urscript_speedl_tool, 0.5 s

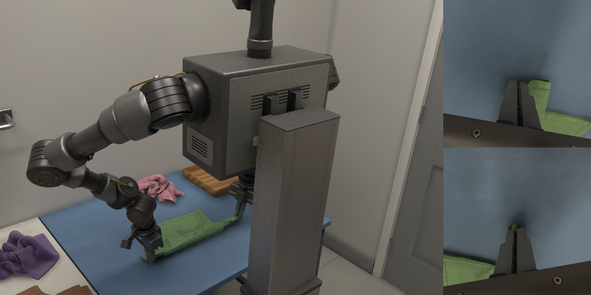R 101 923 1408, -18 98 -7, 86 12 -49, 3. L -196 923 1141, 8 98 17, -67 -7 74, 3. Base. Camera 1755, 2 41 91, 100 -4 0

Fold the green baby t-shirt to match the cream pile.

speedl(in_tool([-0.006, -0.002, 0.013, 0.02, 0.01, 0.00]), a=5) # right
rq_move(249) # right
speedl(in_tool([-0.004, -0.002, 0.017, 0.01, -0.01, 0.00]), a=5) # left
rq_move(252) # left
set_base([0.000, 0.000, 0.000])
